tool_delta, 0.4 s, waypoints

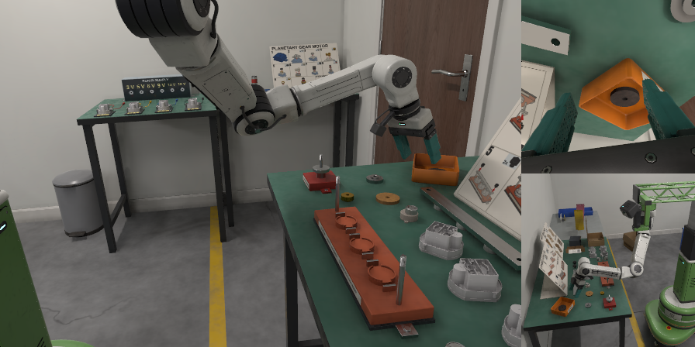R 381 327 932, 39 91 13, -54 11 83, 73. Base. Camera 411, -2 36 93, 100 4 0

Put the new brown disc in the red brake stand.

R533497493497501598500 B500500500
